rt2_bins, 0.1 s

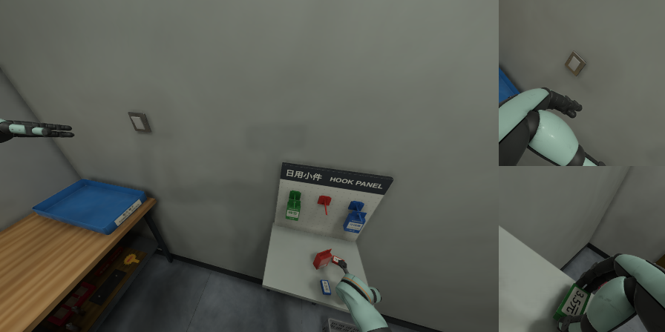R 415 -300 31, 34 3 -94, 9 -100 0, 38, tips 13 14 104, 18 65 105, 3 65 105. L 279 466 624, 67 -70 -26, -63 -72 30, 81, tips 13 10 103, 18 -89 104, 3 -89 105. Base. Camera 82 25 750, 80 21 -57, 26 -97 0

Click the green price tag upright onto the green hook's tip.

0 131 135 139 117 128 139 181 128 128 128 128 128 128 128 128 128 128 128 128 128 128 128 0 128 128 128 128 128 128 128 128 128 128 128 128
